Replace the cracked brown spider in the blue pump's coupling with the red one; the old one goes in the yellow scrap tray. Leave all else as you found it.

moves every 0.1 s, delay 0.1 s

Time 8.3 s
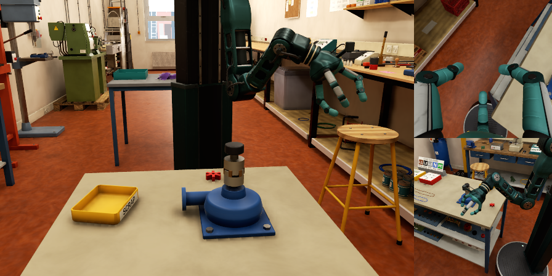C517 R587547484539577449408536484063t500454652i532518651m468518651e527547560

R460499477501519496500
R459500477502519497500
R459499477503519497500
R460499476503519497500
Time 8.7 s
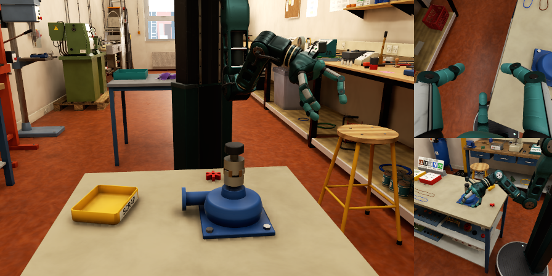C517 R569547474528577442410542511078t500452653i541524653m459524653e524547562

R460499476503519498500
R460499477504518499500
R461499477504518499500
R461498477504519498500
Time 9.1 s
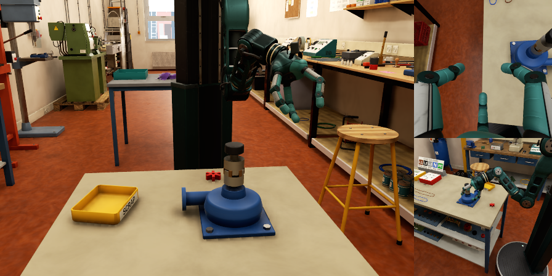C517 R551546463514579441418543538078t500452653i541524653m459524653e523547557

R461498477504519497500
R461499476504519497500
R460499476504518497500
R460498477503518496500
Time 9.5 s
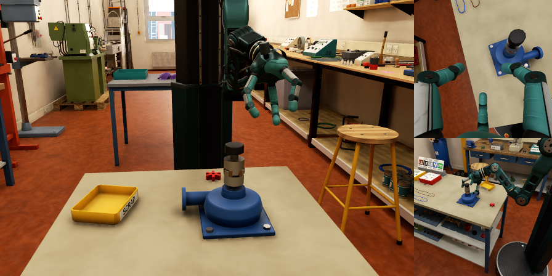C517 R533546453502583444434543562078t500452653i541524653m459524653e522545549

R460498477502518494500
R461499477501517494500
R466499481501515494500
R473499485501512495500
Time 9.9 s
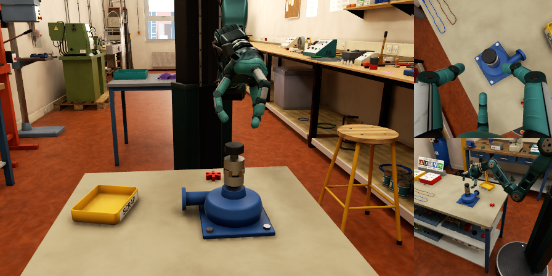C517 R516546443497585447456547577078t500452653i541524653m459524653e518543541

R482499490500508497500
R490499494499504498500
R496499498499502499500
hold
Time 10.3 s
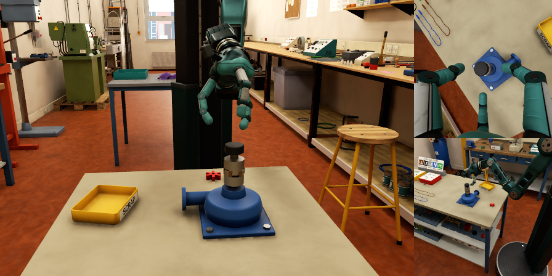C517 R511545440496585447465548580078t500452653i541524653m459524653e517542539

hold
hold
R501501497504500500500t500503500i497499500m503499500
R502502493508500500500t500505500i496497500m504497500
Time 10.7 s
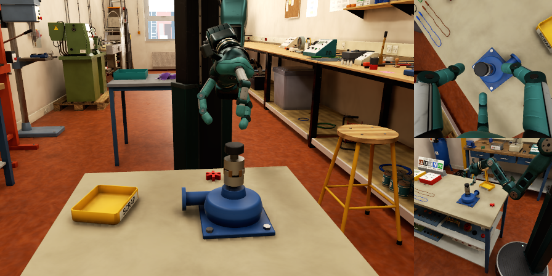C517 R511545440496586449465547581078t500453653i541524653m459524653e517541538

R502504489512500499500t500505500
R502506486515500498500t500505500i495497500m505497500
R503508486517500498500t500505500i495497500m505497500
R503510487518500498500t500505500i495497500m505497500
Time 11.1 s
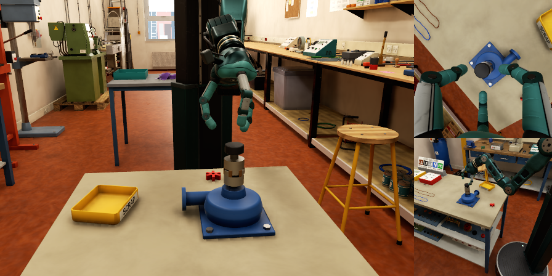C517 R512548435497595468465529589065t500459653i535520653m465520653e516534524

R502512490518501498500t500505500i495497500m505497500
R501513492517501499500t500505500i495497500m505497500
R501514495515500499500t500505500i495497500m505497500
R500515498512500499500t500505500i495497500m505497500
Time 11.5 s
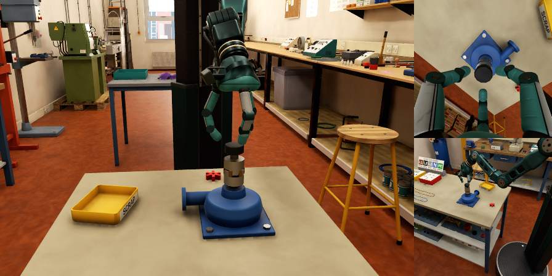C517 R513555432500600496467504594050t500466653i529517653m471517653e515525512

R500515500507500499500t500505500i495497500m505497500
R500511500t500505500i495497500m505497500
R500506501t500505500i495497500m505497500
Rt500505500i495497500m505497500
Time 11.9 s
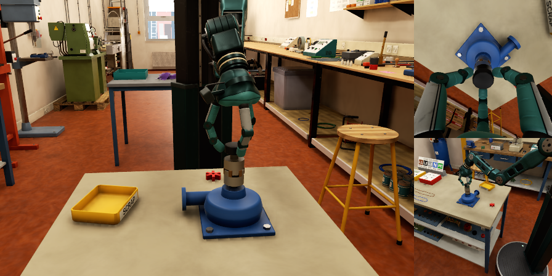C517 R513559432500600500467500594039t500472653i524514653m477514653e515524510

Rt500501500i499500500m505497500
Rt500506498i492495497m508495497
Rt500517492i478487488m521488488
Rt500522490i472484484m526485484
hold
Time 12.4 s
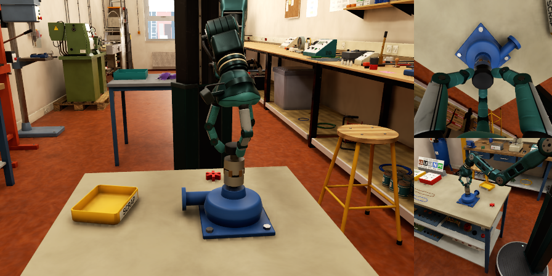C517 R513559433500600500467500594035t500473652i522513652m479512652e515524511

Ri474485485
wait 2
R500494499
R500487499
R500477499t500522490i473484484m526485484
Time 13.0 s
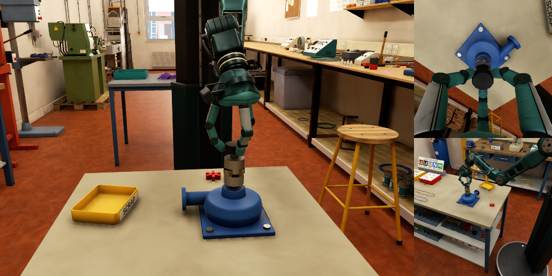C517 R513557432500600500467500594035t500473652i522513652m479512652e515523510

R502471501t500524488i470482481m529483481
R509472502500496500500t500527486i467480478m532481478
R519482504500492500500t500528485i466480476m533481476
R531501505500489500500i466480476
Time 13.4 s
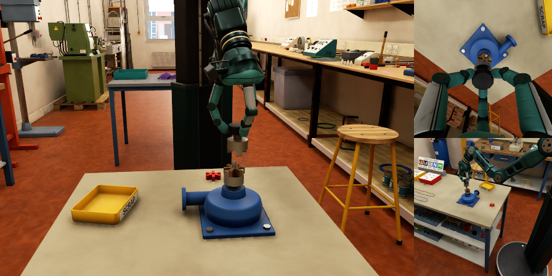C517 R518547433500600499459501591034t500474652i522513652m479512652e516521507

R540519507501487500500t500528486i466480476
R542530507501486500500
R539536507500486500500
R535540506499486500500
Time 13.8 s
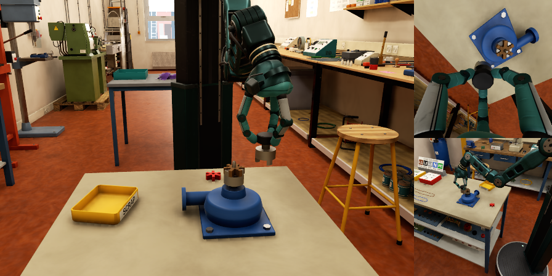C517 R536561436500600501441499581034t500474652i522513652m479512652e523525511

R530542505499486500500
R524545505500486500500
R518545504500487499500
R510537502500490499500
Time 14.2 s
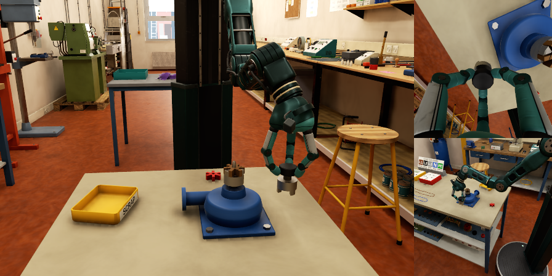C517 R546581438500600501426499567034t500474652i522513652m479512652e527528515

R503525500499495500500
R500514500499498500500
R500507501
hold
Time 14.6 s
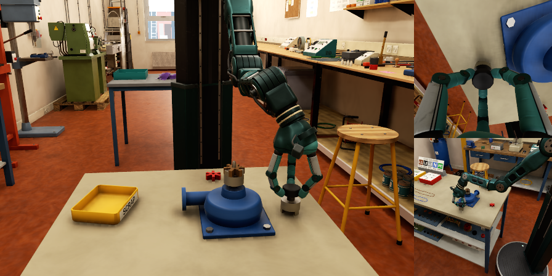C517 R546587438500600500424500565034t500474652i522513652m479512652e527528515

hold
hold
Rt500521490i473484484m526485484
Rt500507497i490494496m510494496
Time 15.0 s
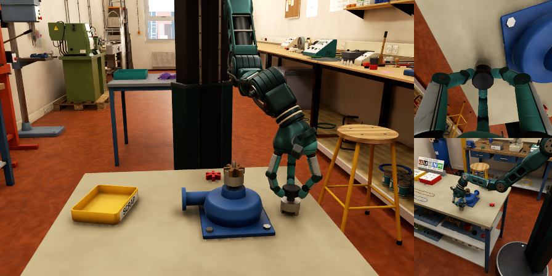C517 R546587438500600500424500565037t500472652i523513653m478513652e527528515

Rt500499500i501500500m499500500
Rt500499500
Rt500499500i501501500m499501500
Rt500499500i501501500m499501500
Rt500495500i505503500m494504500
Rt500493500i506504500m493504500
Ri505503500
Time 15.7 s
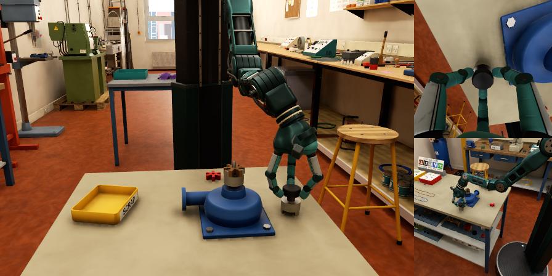C517 R546587438500600500424500565045t500468652i527515653m474515653e527528515

Rt500498500i502501500
Rt500501500
R500496500e500496499
R500492500e500492499
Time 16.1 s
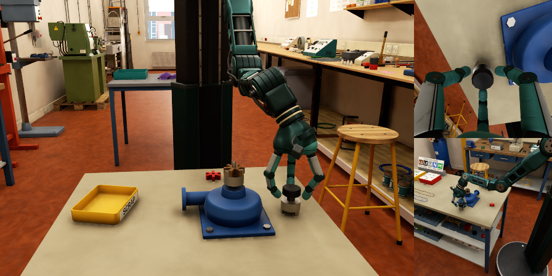C517 R546586438500600500424500565053t500465652i530517653m470517653e527528515

R500492500e500492499
R500497500
hold
hold
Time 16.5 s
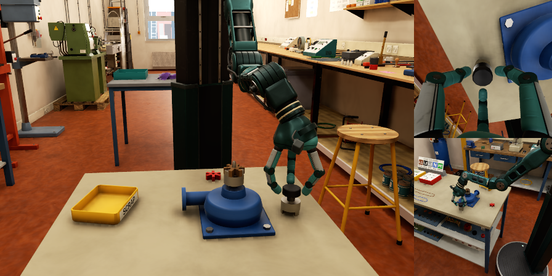C517 R546584438500600500424500565053t500466652i530517653m470517653e527526515

hold
R500493500t500496501i503502500m497502500
R500487500t500492501i506504500m494504500
R498482501497505500500t500493500
R494480501493510500500
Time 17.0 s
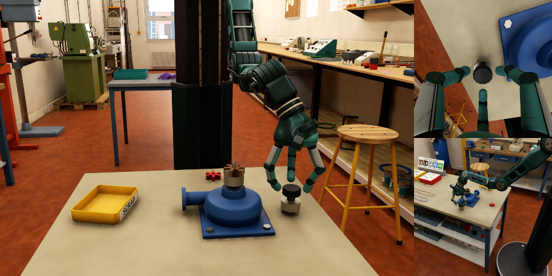C517 R546579438500600498426501567064t500459653i535520653m465520653e527527516

R489479503491513500500
R484478503489515499500
R480480503489516499500
R477483503489516498500
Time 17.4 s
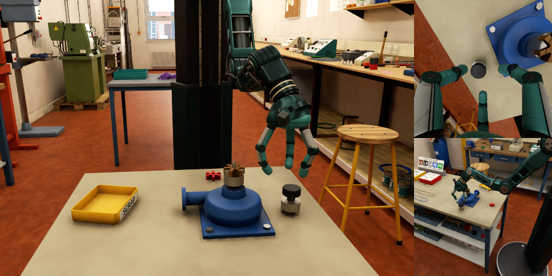C517 R539570438499598483442514580067t500458652i536521653m464521653e525533526

R476485503489515498500
R475487503489515497500
R474488503489515496500
R474489503489514496500
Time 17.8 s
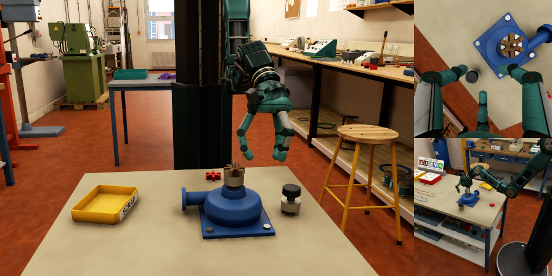C517 R530565439498595468460528587067t500458652i536521653m464521653e523538536

R473490503488514496500
R474491503488514495500
R477492503490512495500
R480494502492510496500
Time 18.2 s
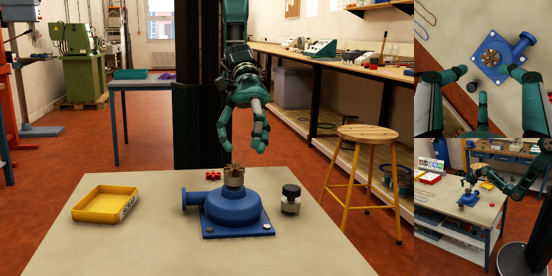C517 R517559440497587451484547586067t500458652i536521653m464521653e521541545

R487497501495507497500
R494499500
R498500500499501500500
R500500500
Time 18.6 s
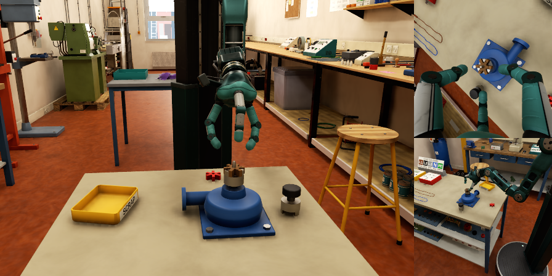C517 R513558440496585448491552585067t500458652i536521653m464521653e520542547

hold
hold
R500501497503500500500t500503500i497498500m503498500
R500501493507500499500t500505500i495497500m505497500
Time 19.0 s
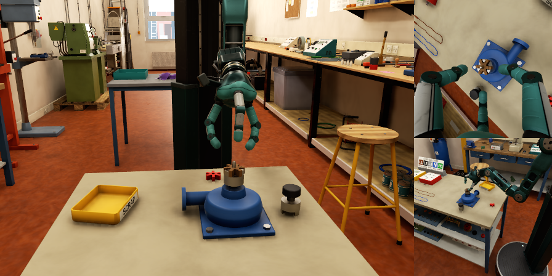C517 R513559440496585448491552585067t500458652i536521653m464521653e520542546

R499503489512500499500t500505500
R499505487516500499500t500505500i495497500m505497500
R499507486518500499500t500505500i495497500m505497500
R499508487518500499500t500505500i495497500m505497500
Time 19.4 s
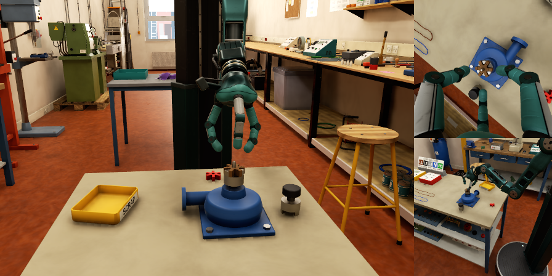C517 R513561435497595469492531595053t500465652i530517653m470517653e519536531

R500509490518500498500t500505500i495497500m505497500
R500511492517500498500t500505500i495497500m505497500
R500514495515500499500t500505500i495497500m505497500
R500515498512500499500t500505500i495497500m505497500
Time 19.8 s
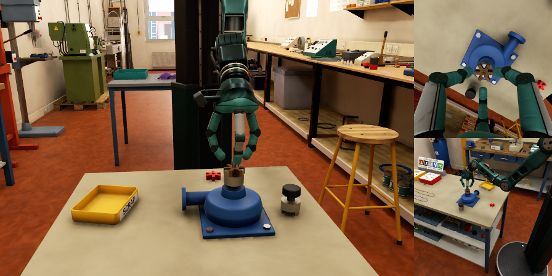C517 R513566432500600494492506599040t500471652i524514653m476514653e518527517

R500514499507500500500t500505500i495497500m505497500
R500511500502500500500t500505500i495497500m505497500
R500506501t500505500i495497500m505497500
Rt500505500i499499499m503499499
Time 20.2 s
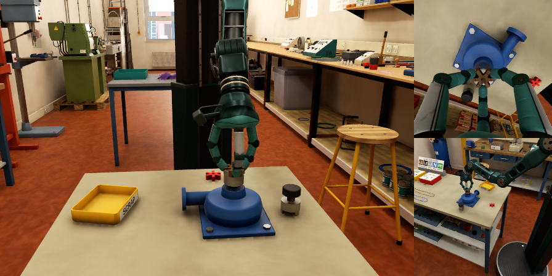C517 R513571432500600500492500600029t500477653i520511653m480511653e517525514

Rt500501500i497499499m503498499
Rt500504498i493496497m508496497
Rt500508496i488493494m512493494
Rt500510495i486492493m515492492
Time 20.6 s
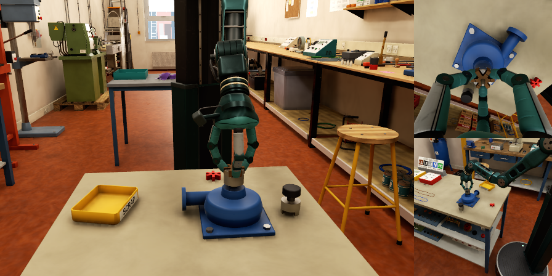C517 R513571432500600500492500600028t500478653i519511653m481511653e517525514

Rm514492493
hold
hold
R500495500
R500488500
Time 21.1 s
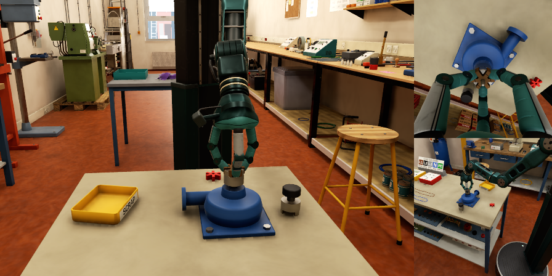C517 R513571432500600500492500600025t500479652i518510652m482510652e517525514

R501478500
R499471500499500501500
R491469502494499502500
R480472504489498504500
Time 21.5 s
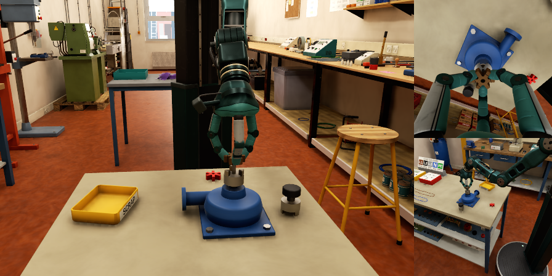C517 R512561432499600498492502600024t500480651i517510652m483510652e517525514

R465483507486498506500
R453494509485498507500
R448504510486498508500
R448510509488498508500
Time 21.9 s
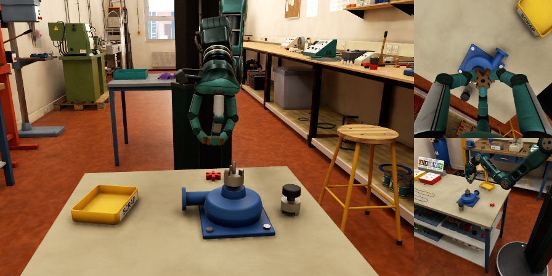C517 R492555435489596475487524596023t500480651i517510652m483510652e511532525

R450515508491498508500
R451518507493498508500
R452520508494498507500
R452520508495498507500
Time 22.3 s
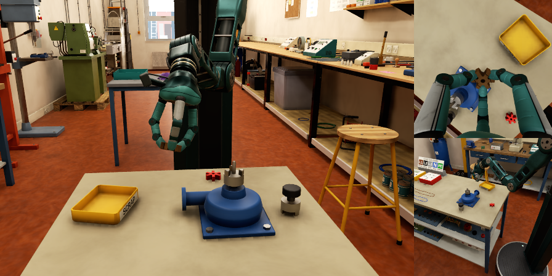C517 R473561438481591464481533593023t500480651i517510652m483510652e505535533

R452522508496499507500
R453524507496499507500
R454525507496498506500
R456526507497498506500
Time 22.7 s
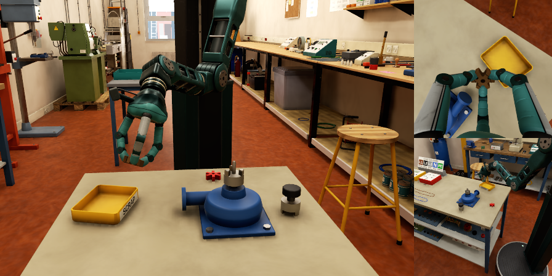C517 R450573441473586457475537590023t500480651i517510652m483510652e499535535

R463526506497499506500
R472524505497499505500
R484516503
R494508501
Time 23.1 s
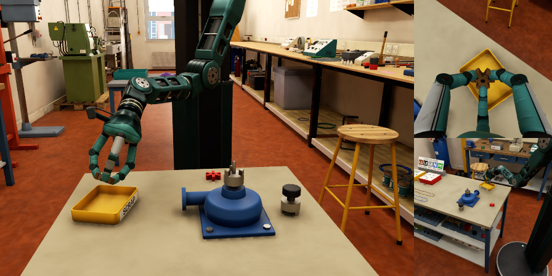C517 R437583443468583453471539588023t500480651i517510651m483510652e493532535

R499502500499500501500
R500500500
hold
hold
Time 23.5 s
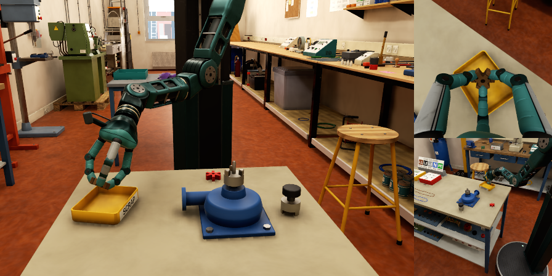C517 R437583443468582453471539587023t500480651i517510651m483510652e493532535

R502506499
R503513497
R502519497
R501522499
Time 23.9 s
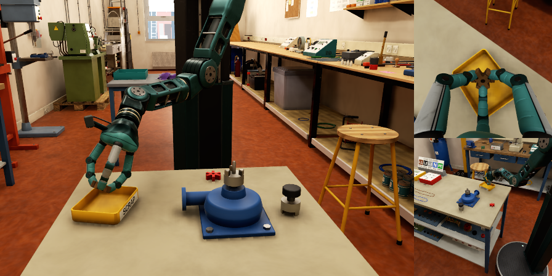C517 R437587442468582453471539587023t500480651i517510651m483510652e492531533

R501518501
R500510501
R499504500
R500501500
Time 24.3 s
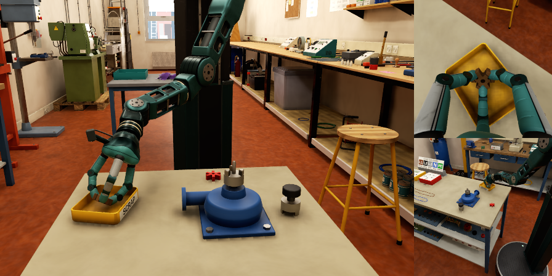C517 R437594442468582453471539587023t500480651i517510651m483510652e491530532

hold
hold
Rt500505498i492496497m509494496
R500499500t500502500i497498499m503498499
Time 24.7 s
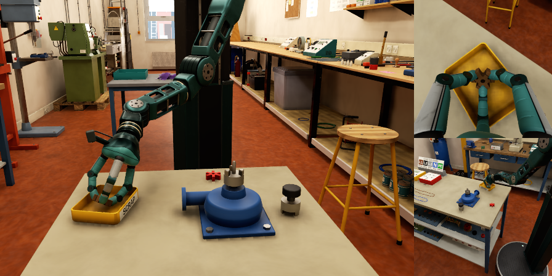C517 R437594442468582453471539587023t500480651i517510652m483510652e491530532

Rt500499500i501500500m499500500
Rt500499500m499501500
Rt500498499i501501499m499501499
R500499500t500498499i501501499m498501499
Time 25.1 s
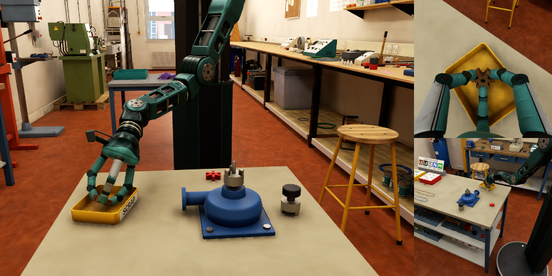C517 R437594442468582453471539587028t500478652i519511652m481511652e491530532

R500497500t500494500i505503500m494503500
R500494501t500486501i512507500m488507500
R500488501t500482501i517510500m484509500
R502482501500499500500t500489500i512507500m490506500
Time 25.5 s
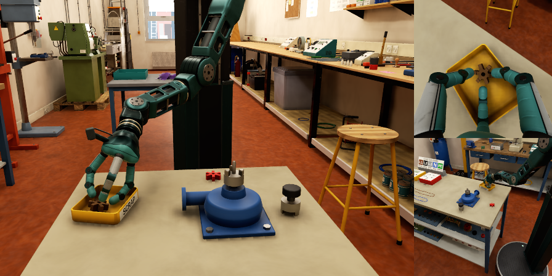C517 R437590442468582452471539587058t500462652i532518652m468518652e492531533

R510477507498498502500t500496500i505503500
R521477516496497503500
R532481525495496504500
R539486531495496504500
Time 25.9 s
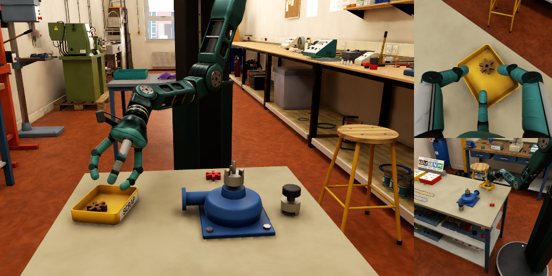C517 R447581450466578447465542583062t500461652i534520652m466520652e501538544

R543492533495495503500
R543495533497495503500
R543497533499495501500
R543499532501495499500
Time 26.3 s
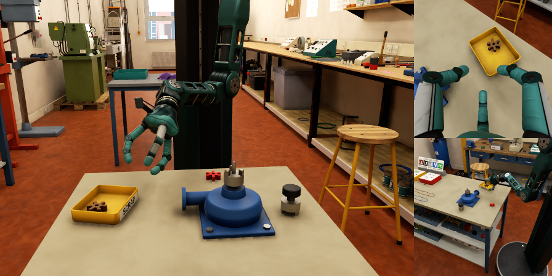C517 R464578463468575442458544580062t500461652i534520652m466520652e517544562

R542501532503495498500
R542502533504494497500
R542502532506494495500
R542503531508494494500
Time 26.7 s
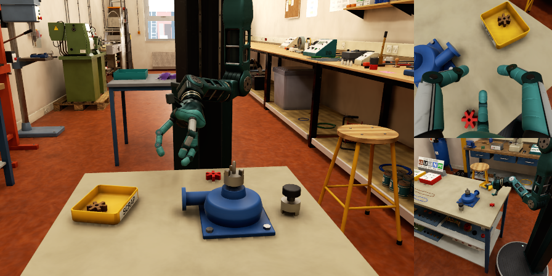C517 R485579479477580445453540579062t500461652i534520652m466520652e528544576

R541506531510494494500
R540508531511495494500
R534511527511496494500
R527513521509496495500
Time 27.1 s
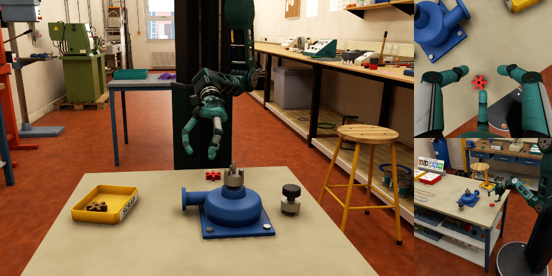C517 R501583492488590457451532581062t500461652i534520652m466520652e534542587

R516510511506497497500
R506506504
R501504500
hold
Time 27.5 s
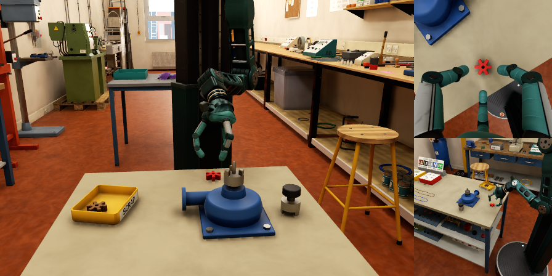C517 R504586494490591460450530581062t500461652i534520652m466520652e534542589

R500500500
hold
R500500500501500500500t500502500i498499500m502499500
R499501497504500499500t500504500i496498500m504498500
R498502493507500498500
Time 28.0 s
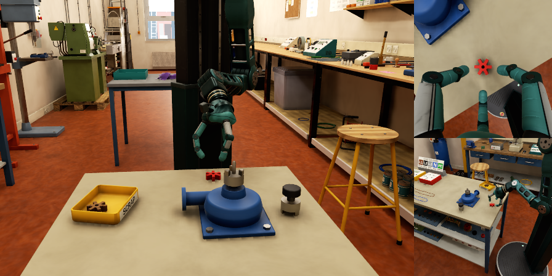C517 R504586494491593464450527582057t500463652i532519652m468518652e533542587

R497505489511499497500t500504500i497498500m504498500
R497508487515499496500t500504501i497498501m504498501
R497510487517500496500t500504501i497498501
R497512489517500496500t500504500i497498500m504498500
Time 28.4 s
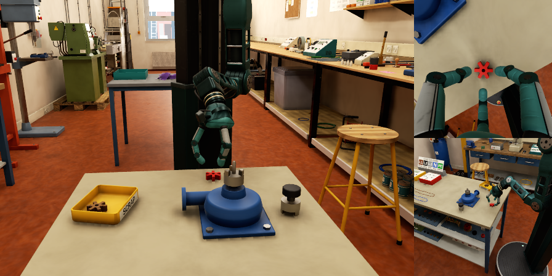C517 R503590489496599486451511586048t500468653i529517653m472516653e525545574

R498515494515500496500t500506500i495497500m505497500
R499516498512500497500t500506500i495497500m505497500
R500514499507500498500t500505500m505497500
R501511500t500505500i496497500m505497500
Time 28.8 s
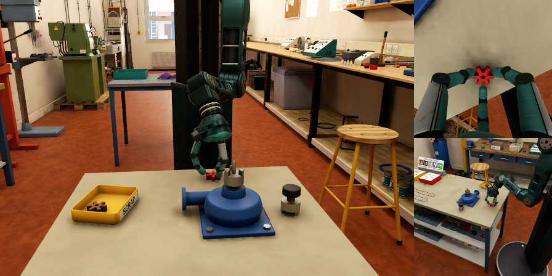C517 R503596488500600500451500587037t500474653i524514653m477513653e520545564

R501506501t500506500i495497500m505497500
R500502501t500505500m505497500
Rt500506500i495497500m501499500
Rt500501499i495497499
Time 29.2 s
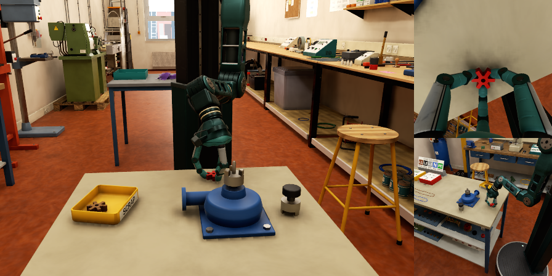C517 R503597489501600500451500587029t500479654i520512653m480512653e520545564

Ri494497499
Ri494497499
Rt500505498i496498498m505497498
R501501500t500509497i492495496m509494496
Rt500513495i488493493m514492493
